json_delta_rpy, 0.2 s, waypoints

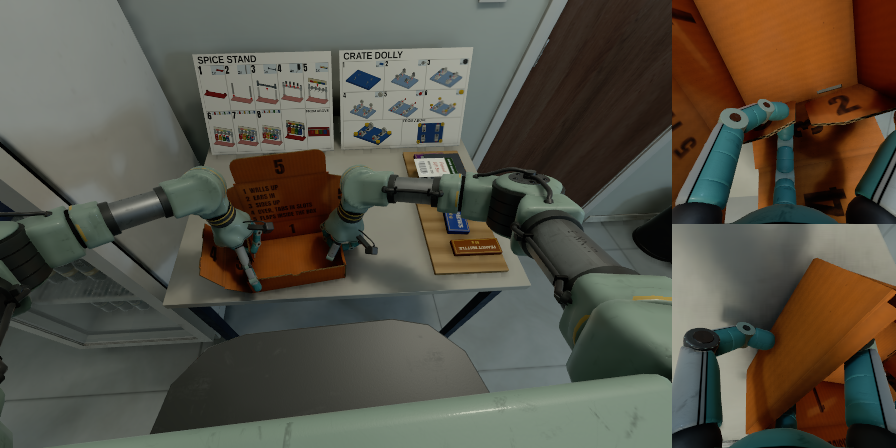R 494 -46 19, -2 23 -97, -7 97 23, 13, tips 0 -19 131, 8 10 128, -8 10 128. L 495 170 45, 2 -14 -99, -96 -27 2, 68, tips 0 112 126, 8 2 142, -6 -1 142. Base. Head -6 54. Camera 100 -7 683, 58 -6 -81, -10 -99 0

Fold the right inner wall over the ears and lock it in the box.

{"right": {"position": {"x": 0.0, "y": -0.3, "z": 1.9}, "rotation": {"roll": 5.6, "pitch": 0.5, "yaw": 0.0}, "grip": 0.00, "thumb": {"thumb_x": 0.0, "thumb_y": 14.7, "thumb_z": -8.7}, "index": {"index_x": -9.0, "index_y": -10.0, "index_z": -10.0}, "middle": {"middle_x": 9.0, "middle_y": -11.0, "middle_z": -10.0}}, "left": {"position": {"x": 0.3, "y": 0.0, "z": -1.0}, "rotation": {"roll": 0.0, "pitch": -0.1, "yaw": 0.1}, "thumb": {"thumb_x": 0.0, "thumb_y": -0.8, "thumb_z": 0.3}, "index": {"index_x": -14.5, "index_y": 0.1, "index_z": -7.5}, "middle": {"middle_x": 13.1, "middle_y": 4.5, "middle_z": -8.0}}}
